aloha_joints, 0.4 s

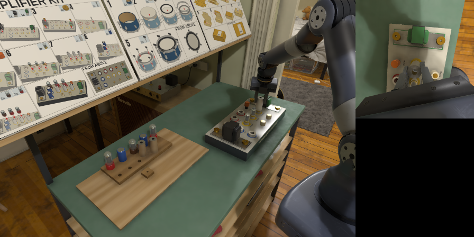R joints 24 49 73 -9 46 -147, 571 -255 120, 15 -19 -97, -78 -62 0, 29. Torso joints 542. Base. Camera -27 611 647, 71 -46 -54, -56 -83 -2
[0.420, 0.847, 1.281, -0.160, 0.805, -2.564, 0.27, 0.542, 0.000, 0.000, 0.000]

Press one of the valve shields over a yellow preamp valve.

[0.420, 0.854, 1.283, -0.161, 0.796, -2.562, 0.16, 0.542, 0.000, 0.000, 0.000]
